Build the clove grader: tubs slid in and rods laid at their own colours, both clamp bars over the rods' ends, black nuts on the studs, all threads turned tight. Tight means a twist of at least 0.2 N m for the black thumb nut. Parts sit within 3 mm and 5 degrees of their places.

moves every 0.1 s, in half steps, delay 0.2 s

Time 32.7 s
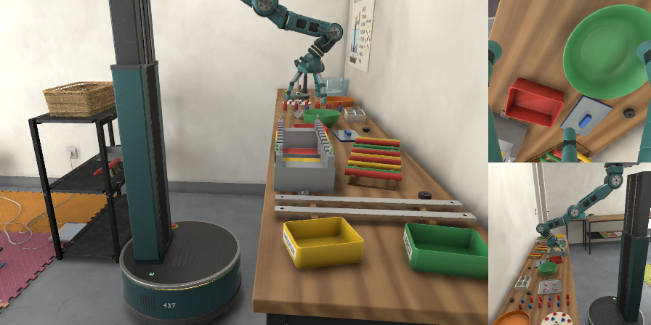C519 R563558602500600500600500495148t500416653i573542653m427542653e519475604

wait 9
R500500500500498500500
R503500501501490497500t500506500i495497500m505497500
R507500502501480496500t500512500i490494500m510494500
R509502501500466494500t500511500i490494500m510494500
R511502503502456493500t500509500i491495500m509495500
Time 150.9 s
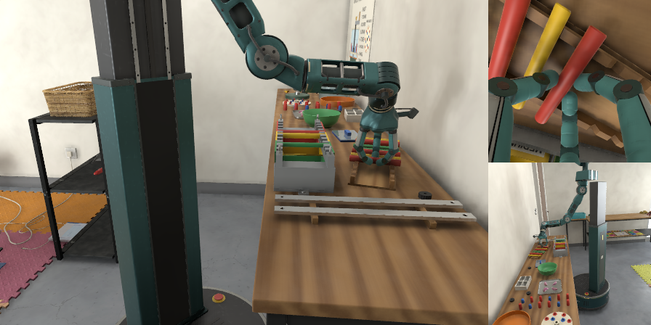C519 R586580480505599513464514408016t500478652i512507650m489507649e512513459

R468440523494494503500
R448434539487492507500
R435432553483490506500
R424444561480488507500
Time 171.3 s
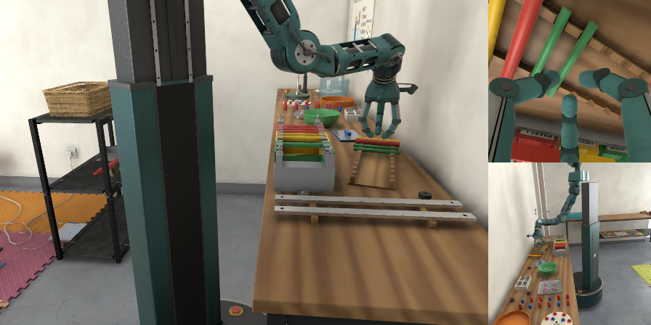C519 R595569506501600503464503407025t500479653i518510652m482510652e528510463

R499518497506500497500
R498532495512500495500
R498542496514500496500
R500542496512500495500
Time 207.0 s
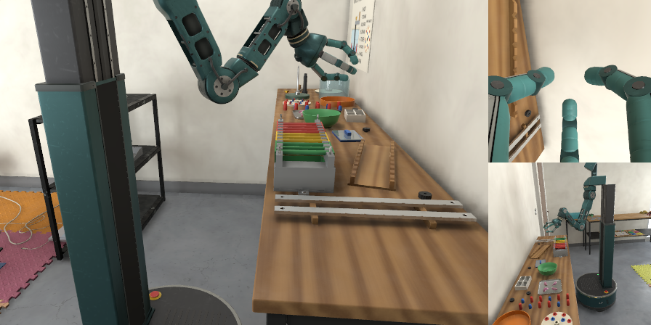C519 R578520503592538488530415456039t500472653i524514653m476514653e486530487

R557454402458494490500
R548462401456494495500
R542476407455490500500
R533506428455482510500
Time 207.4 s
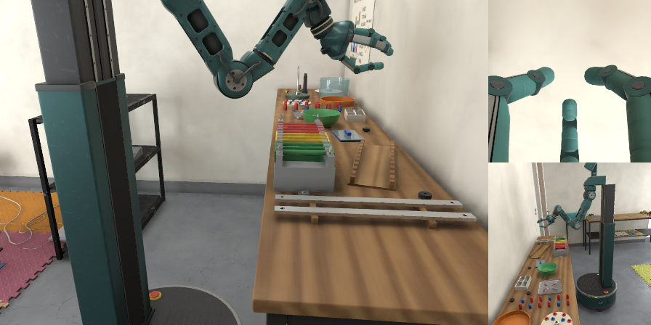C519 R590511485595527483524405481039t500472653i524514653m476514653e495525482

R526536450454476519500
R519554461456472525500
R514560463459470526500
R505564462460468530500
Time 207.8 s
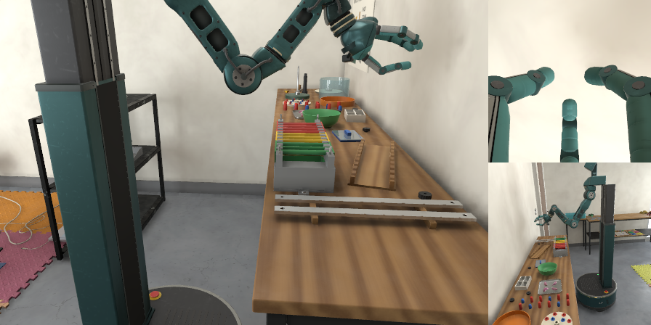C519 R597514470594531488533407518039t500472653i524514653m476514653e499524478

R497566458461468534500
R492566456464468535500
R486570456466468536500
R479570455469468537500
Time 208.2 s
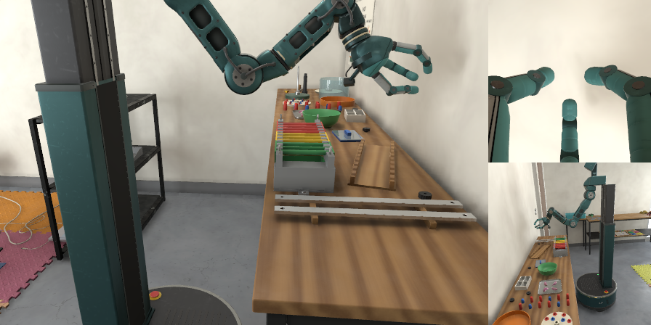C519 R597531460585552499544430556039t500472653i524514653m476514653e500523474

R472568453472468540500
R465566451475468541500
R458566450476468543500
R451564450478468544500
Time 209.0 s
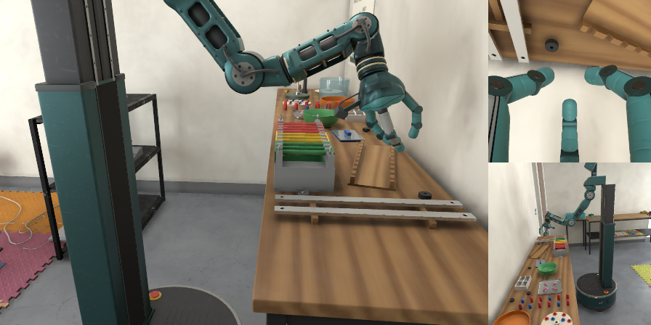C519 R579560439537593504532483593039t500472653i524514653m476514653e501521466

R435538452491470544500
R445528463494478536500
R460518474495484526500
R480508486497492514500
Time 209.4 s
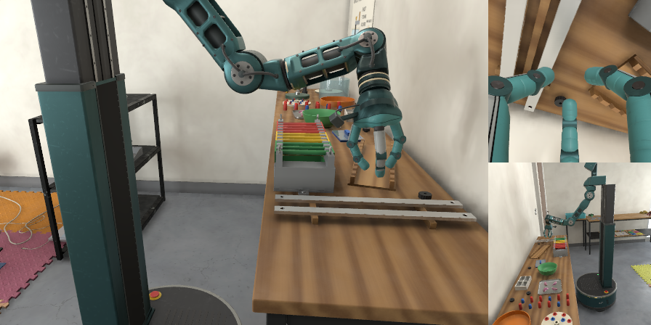C519 R565569429506600501515498599039t500472653i524514653m476514653e501521462

hold
R500500500500500500500
R501500502
R500502500
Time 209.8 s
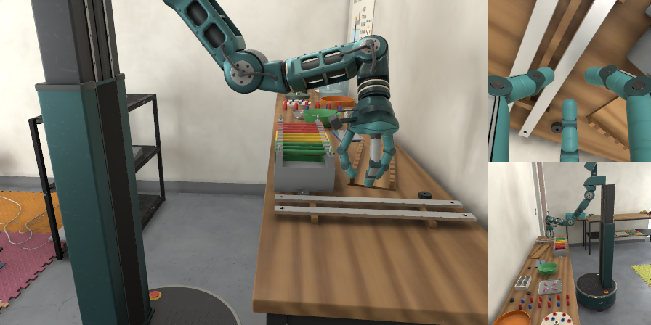C519 R562570427500600500511500599039t500472653i524514653m476514653e501520462

R502516499
R502534499
R502544499
R502546499
R500540500
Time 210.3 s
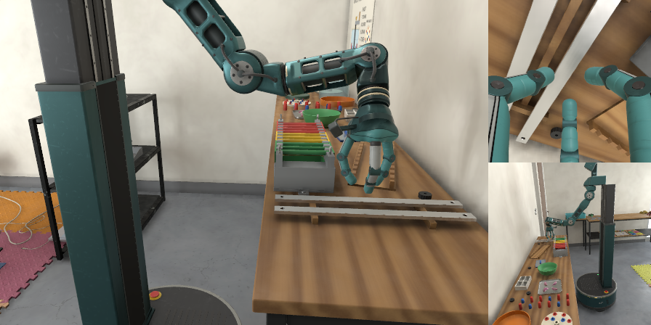C519 R562577427500600500511500599039t500472653i524514653m476514653e501521462

R500532500
R500518500
hold
hold
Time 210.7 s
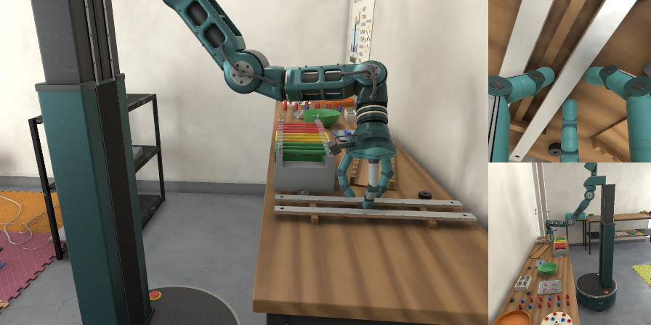C519 R562583427500600500511500599039t500472653i524514653m476514653e501520462

Rt500504500i497498500m503498500
Rt500506500i495497500m505497500
Rt500506500i495497500
Ri495497500m505497500
Rt500504498i497498498m503498498
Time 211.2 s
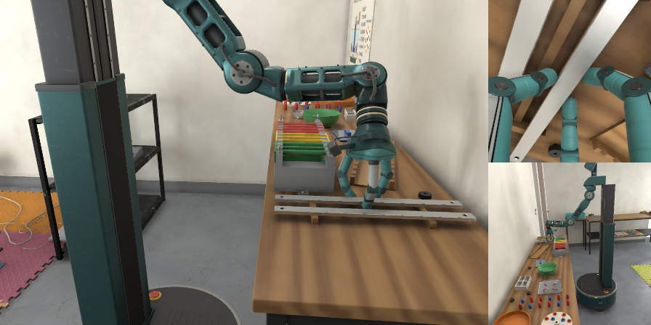C519 R562583427500600500511500599032t500476653i521512653m479512653e501521462

Rt500508496i492495496m508495496
Rt500513494i488493493m512493493
Rt500514494i487492493m513492493
R500496500i489493495m511493495
R500480500i491494496m509494496
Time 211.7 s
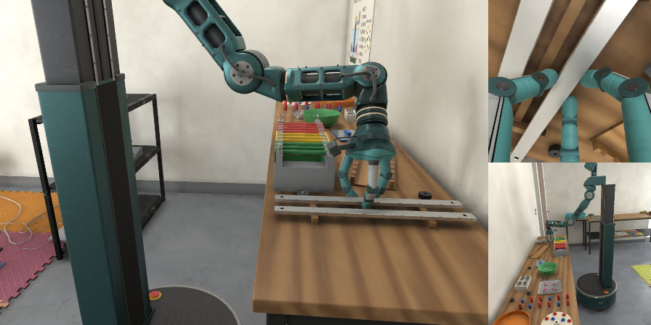C519 R562583427500600500511500599025t500476653i517510651m483510651e501521462

R501460502i490494495m510494495
R500444506500496500500
R497436516500488500500
R493436543497470499500
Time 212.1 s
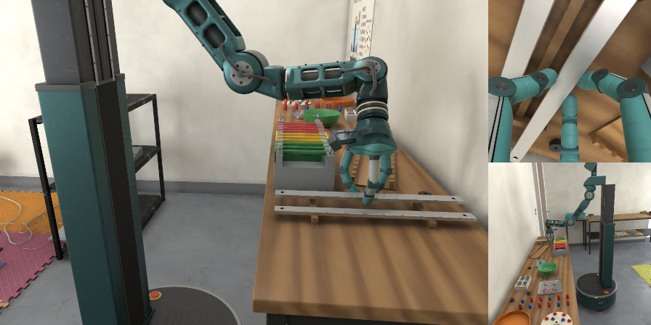C519 R562576427500600500510500599023t500476653i515509651m485509650e501521462

R488438571497454499500
R485440585498444501500
R485442587496442501500
R485456587497442499500
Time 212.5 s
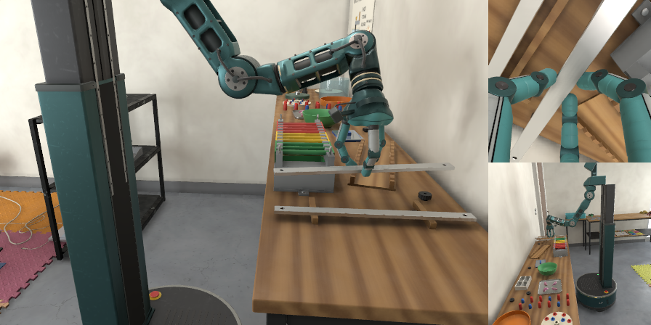C519 R561564438501600499486501599023t500475653i515509650m485508650e495526469

R485472587497442499500
R485484587499440498500
R485492587499442498500
R485494587499442498500
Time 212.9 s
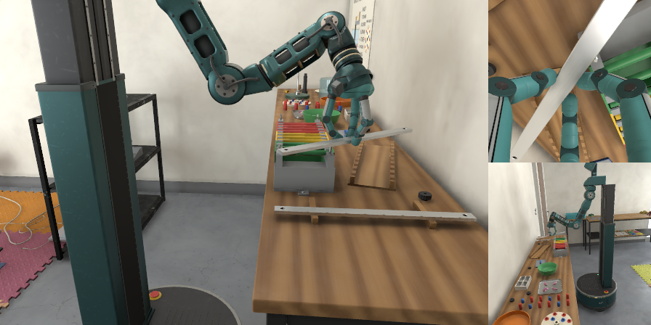C519 R557556457502600496445504583022t500475653i515509650m485508650e487530475

R485496587499442498500
R485496587499442498500
R485496585499442498500
R485496580501446497500
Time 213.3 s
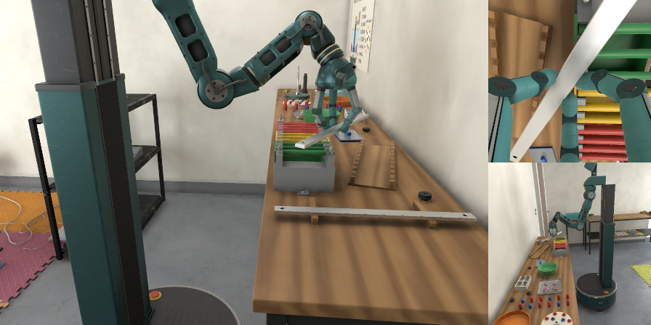C519 R554555475505600497415506552022t500475653i515509650m485508650e480533480

R489498573501452497500m508495496
R491512550501466497500
R495524526502482499500
R497520510
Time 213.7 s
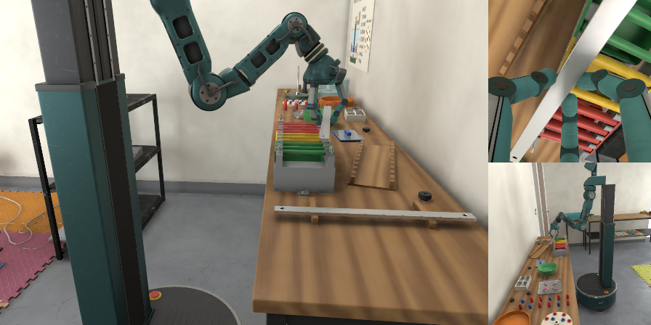C519 R551554492508600498402508516022t500475653i515509650m485508650e475534482

R501508502502498499500
hold
R499498498
R499498498
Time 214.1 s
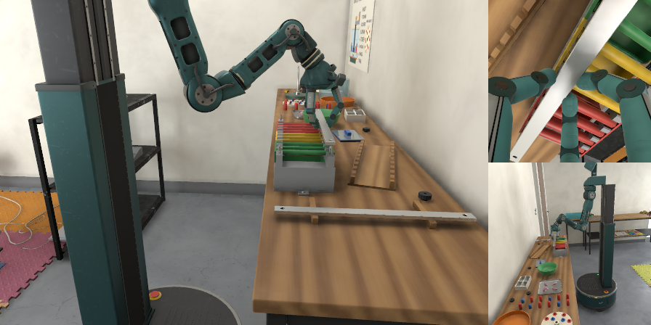C519 R550558494508600500401508510022t500475653i515508650m485508650e473535482

R500502496499500496500
R500506494499500492500
R500508496
R499510498
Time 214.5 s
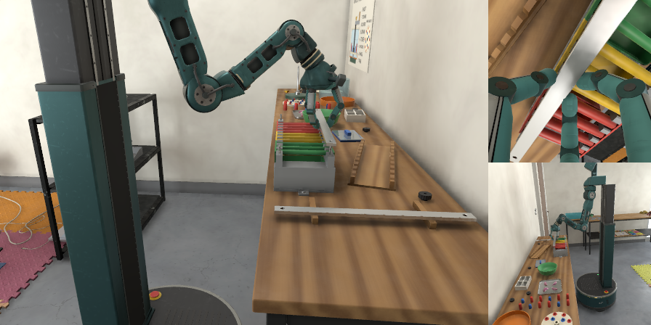C519 R551558493510600499401510510022t500475653i515508650m485508650e471535481

R500510500501498502500
R500512500500498504500
R502510499501500508500
R502510499502500512500
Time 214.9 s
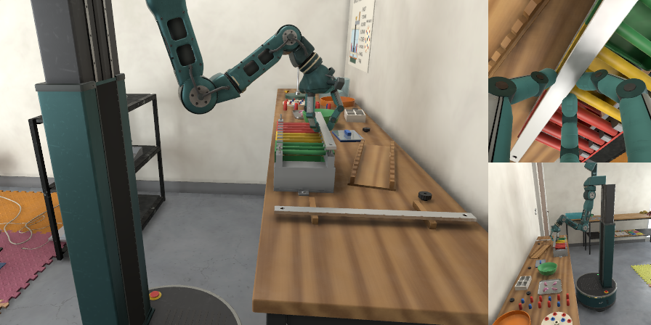C519 R551561493510599500401510510022t500475653i515508650m486508650e471536481

R502508499501500515500
R502504499
hold
hold
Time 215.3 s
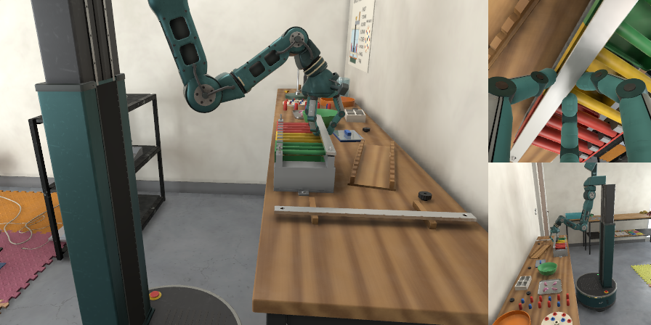C519 R551563493502600500400502510022t500475653i515508650m486508650e475535481

R498498501500500500500t500514495
Rt500507498i496498498m504498498
R500498500t500500499i501500500m499500500
Rt500499499
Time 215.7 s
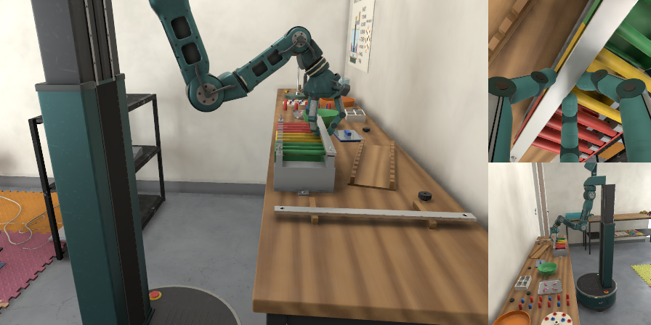C519 R551563493501600500400501510022t500475654i515508650m486508650e475535481

R500492500t500499499i502501500m498501500
R499478498t500499500i502501500m498501500
R501464491500504500500t500498500i503502500m497502500
R505468462501522502500t500499500i505503501m495503501
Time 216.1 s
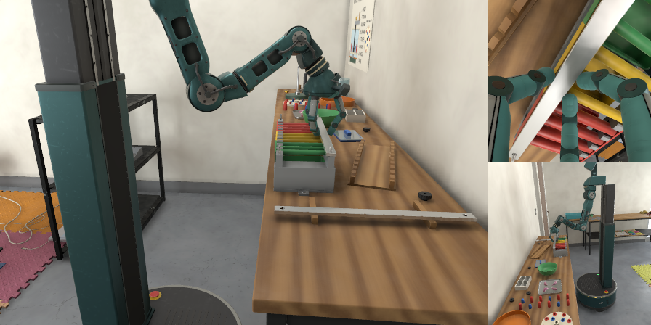C519 R551562493501600500400501510026t500473653i516509650m485509650e476534481

R508480429501540502500t500501500m495503502
R509492409500552500500i504502502m496503502
R510496402500556500500i503502501
R512498400498556501500i502501501m498501501
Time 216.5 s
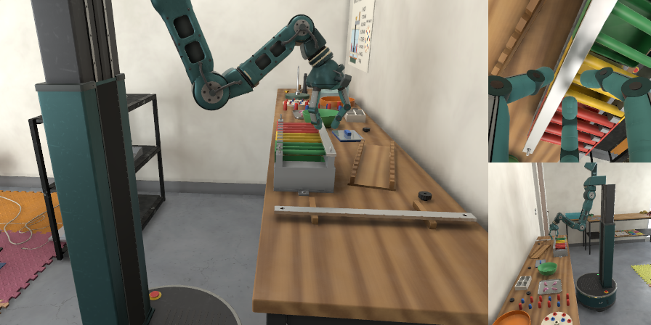C519 R552556483501600501405501530033t500472653i520512651m479512651e479533479

R512498401498556501500t500500499
R512500401498556501500
R512504400498556501500
R511512398500558500500
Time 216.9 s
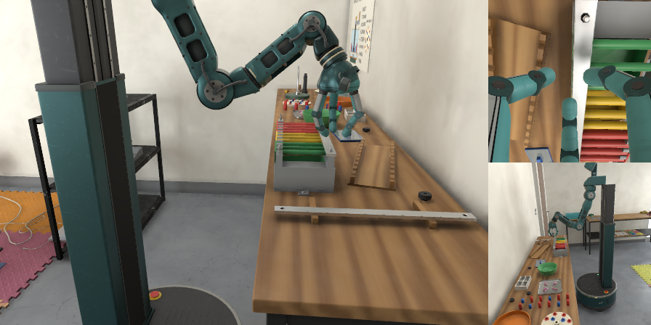C519 R555556459501600500429500570036t500473652i523513652m477513653e485531474

R510524396500560500500
R511532393498562501500
R513536391498562501500
R512538395498560501500
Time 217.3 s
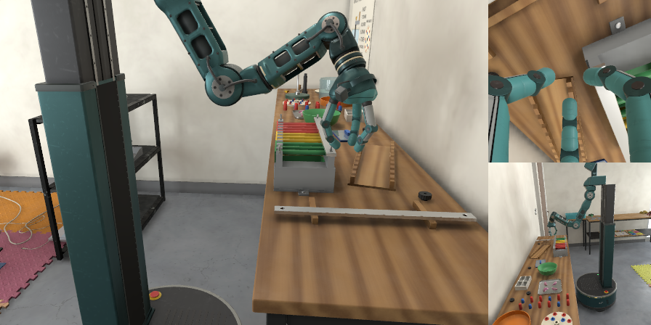C519 R558560436500600500467500594036t500473652i523513652m477513653e492527466

R512538406500554500500
R508530429500540500500
R505522451498526501500
R502512478497514499500
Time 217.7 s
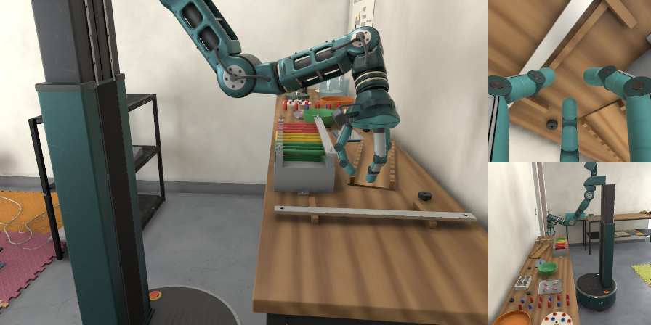C519 R560568417500600501502499600036t500473652i523513652m477513653e500520457

hold
R499500503
hold
R500502500t500499500i502501500m498501500
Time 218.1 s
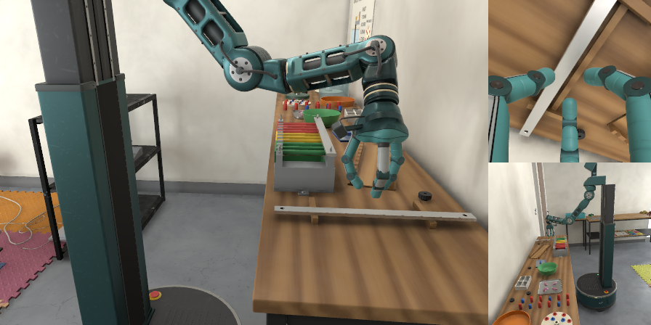C519 R561570413500600500512500599036t500473652i523513652m477513653e502518455

R502518499
R502534499
R503542501
R503544501
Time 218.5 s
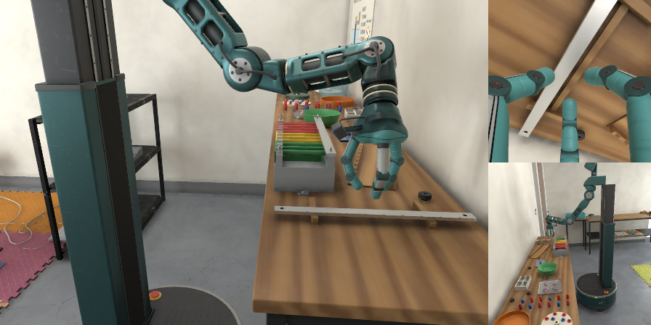C519 R561573413500600500511500599039t500472652i524514652m476514653e502519455

R502540499
R500532500
R500518500500500500500
R498506501
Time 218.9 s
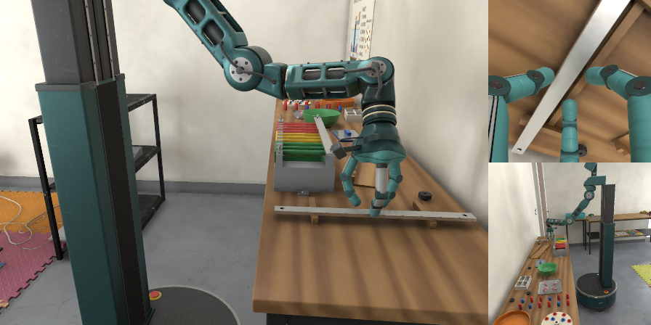C519 R561581413500600500511500599040t500472652i525514652m475514653e502518455

hold
hold
Rt500505500i495497500m505497500
Rt500510500i491495500
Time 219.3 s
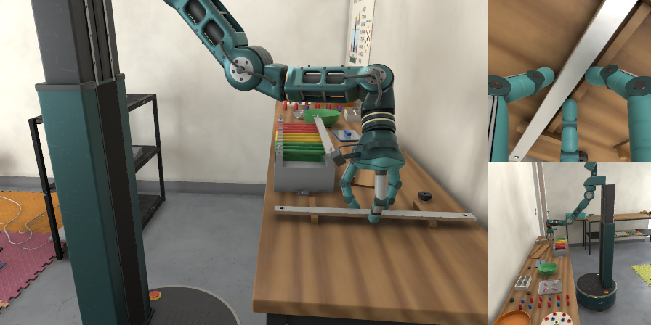C519 R561583413500600500511500599040t500472652i525514652m475514653e502518455

Rt500504500i496498500m505497500
Rt500499500m505497500
Rt500504498i496498498m504498498
Rt500509497i490494496m508495496
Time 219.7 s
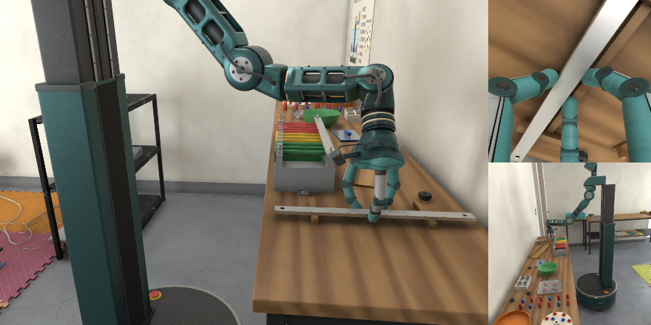C519 R561583413500600500511500599031t500475653i520512653m480511653e502518455

Rt500513495i486492493m513493493
Rt500513495i486492493m513492493
R500490500t500514495i489494495m511494495
R500472500t500514495i490494495
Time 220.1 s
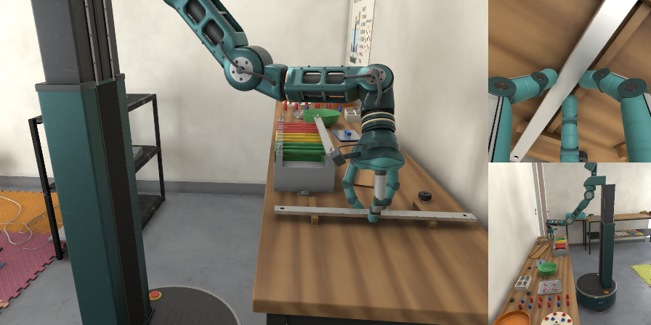C519 R561583413500600500511500599023t500475653i515509651m485509651e502518455

R502452499500496500500m509495495
R500436500500488500500
R500434500500476500500
R500442500500460500500
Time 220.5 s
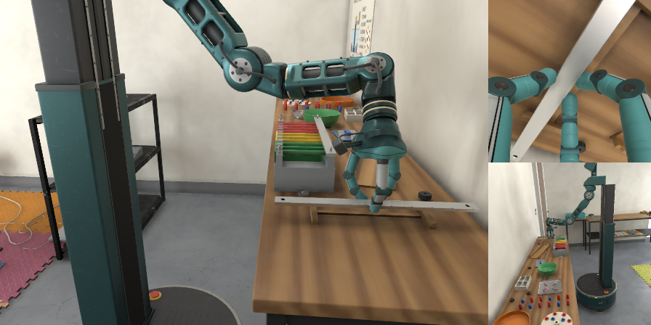C519 R561574413500600500507500600022t500475653i514508650m486508650e501519455

R500450500500448500500
R500454500500442500500
R499454498500442500500
R499456498500444500500
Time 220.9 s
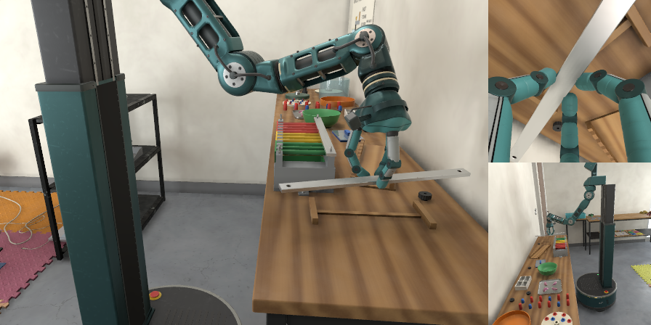C519 R561562413500600500472500596021t500475653i514508650m486508650e498521455

R500462500500452500500
R500470500500464500500
R500480500500478500500
R500490500500490500500
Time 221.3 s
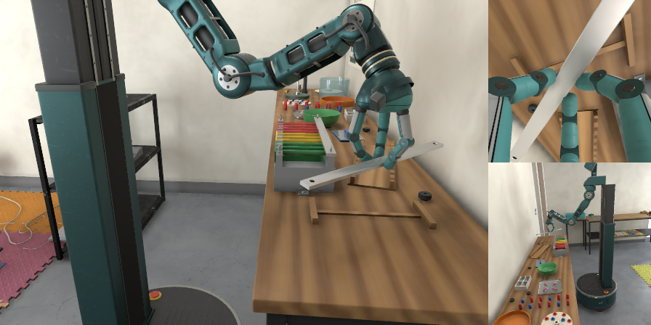C519 R561555413500600500441500581021t500475653i514508650m486508650e496522454

hold
hold
B499500501
B494500509
B485500525
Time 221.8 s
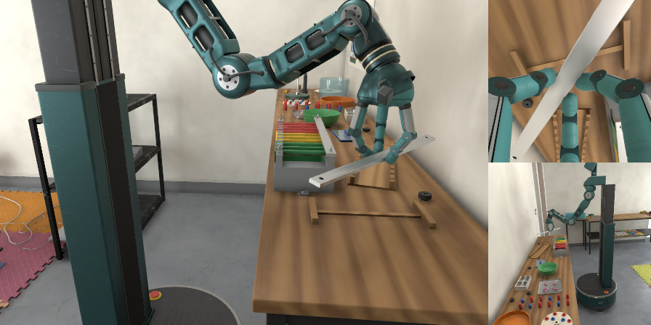C519 R561553413500600500437500578021t500475653i514508650m487508649e496522454

B475499543
R493494504 B467498557
R493494506 B461498565
B460498566
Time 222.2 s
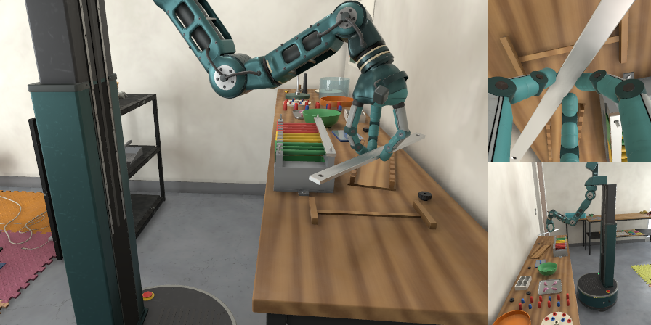C519 R560554425500600500431500572021t500475654i514508650m487508649e489522462

B463498562
B468498554
B476499540
B486499522
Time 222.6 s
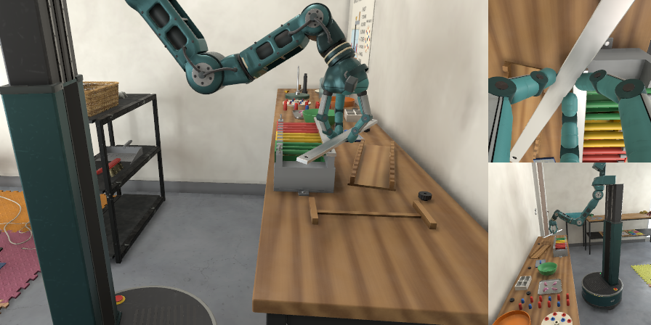C519 R548553454500600500417500556021t500475653i514508650m487508649e475522473

R504502498
R504502496
hold
hold
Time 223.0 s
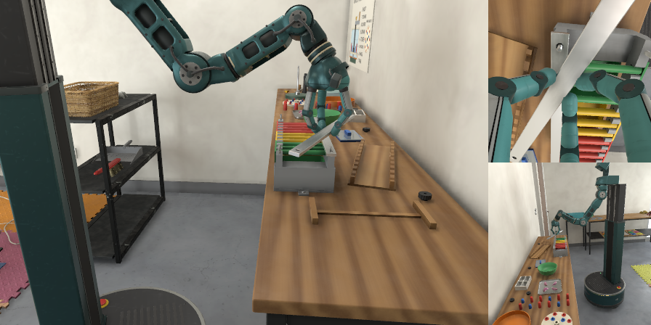C519 R546553458500600500415500552021t500475653i514508650m487508649e471522475

hold
hold
hold
hold
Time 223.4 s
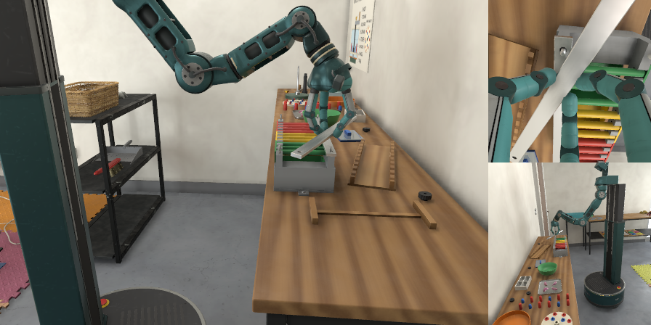C519 R546553458500600500415500553021t500475654i514508650m487508649e471522474

R492500514500496500500
R481500532500490498500
R467498553498482496500
R455498569498478496500
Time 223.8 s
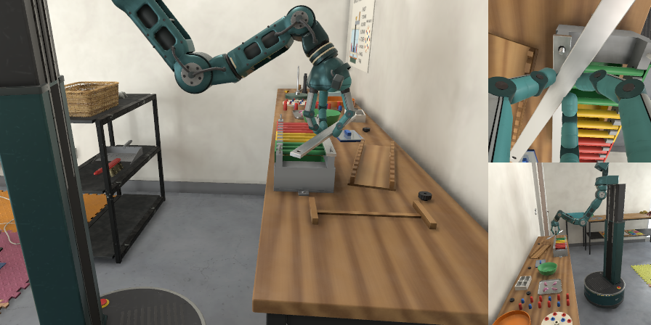C519 R544554461500600500413500550021t500475654i514508650m487508649e469524476

R448500585498474496500
R444500593498470496500
R444500593498468496500
R444500589500470496500
